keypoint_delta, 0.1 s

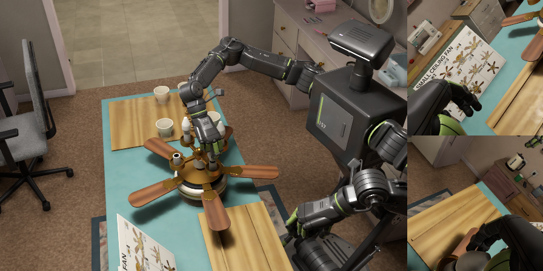R -5 946 1079, 0 100 1, 49 1 -87, 26, tips 14 25 124, 24 66 125, 7 66 125, -10 40 59, -21 40 53. L 234 852 653, 0 100 1, 98 0 -18, 48, tips 15 -15 124, 24 -78 125, 6 -79 126, -9 -40 66, -22 -39 60. Base. Camera 1220, -2 63 78, 100 4 0

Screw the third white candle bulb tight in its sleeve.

R500500500520501490481500508t503520494i499491497m500490496r500501499l500501499 L500500500505500498496500500t500501500i500500500m500499500r500500500l500500499 B500500500
